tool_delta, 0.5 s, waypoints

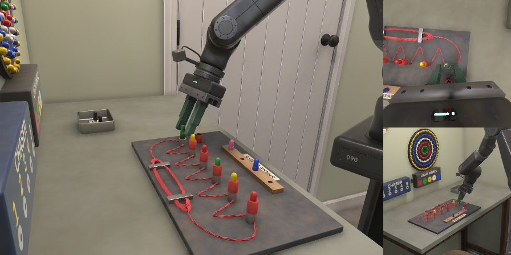R -6 262 683, -36 91 -22, -53 0 85, 30. Base. Camera 318, 1 36 93, 100 -3 0

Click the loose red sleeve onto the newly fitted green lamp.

R461500475500500500500
